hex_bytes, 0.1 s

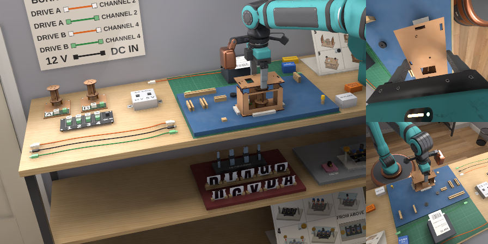R 200 680 1496, 0 100 0, 20 0 -98, 91. Camera 808, -4 48 88, 100 8 0

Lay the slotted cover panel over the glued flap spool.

8017FF819800800800424
